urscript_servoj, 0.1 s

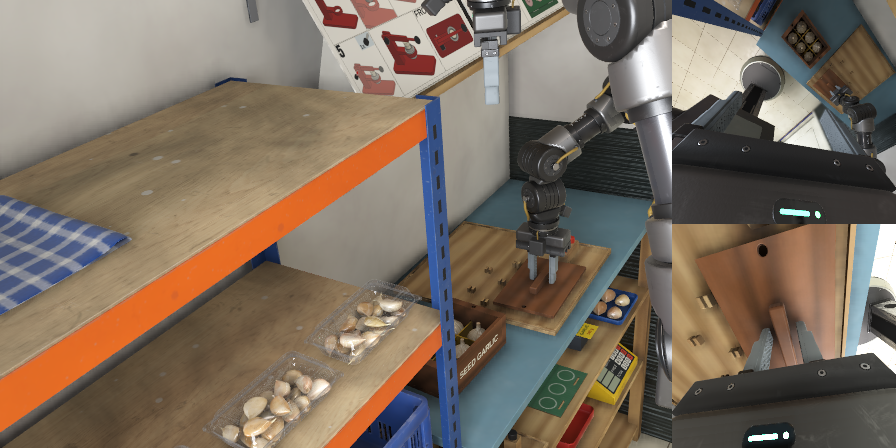R joints 97 57 -124 107 -62 -5 53, 449 -420 887, 0 0 -100, -100 8 0, 34. L joints 165 -14 -141 65 -8 94 -127, 426 -43 1463, 0 0 -100, 34 -94 0, 110. Torso joints 788. Base. Camera 53 1015 1811, 49 -75 -45, -86 -49 -12
servoj([1.6916, 0.9894, -2.1599, 1.8750, -1.0826, -0.0786, 0.9292]) # right
rq_move(175) # right
servoj([2.8747, -0.2404, -2.4571, 1.1354, -0.1423, 1.6489, -2.2167]) # left
rq_move(0) # left
set_torso([0.788])
set_base([0.000, 0.000, 0.0000])

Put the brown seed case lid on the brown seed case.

servoj([1.6929, 0.9898, -2.1596, 1.8735, -1.0838, -0.0762, 0.9273]) # right
rq_move(254) # right
